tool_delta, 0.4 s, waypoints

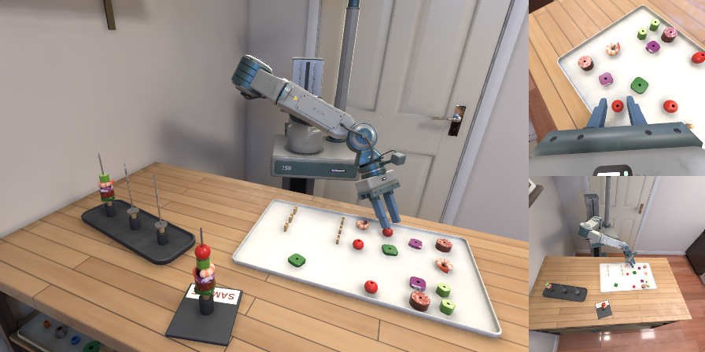R 331 421 650, 33 82 -47, -82 0 -58, 35. Camera 471, 1 42 91, 100 -3 0

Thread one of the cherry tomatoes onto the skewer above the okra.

R484499522500500500497
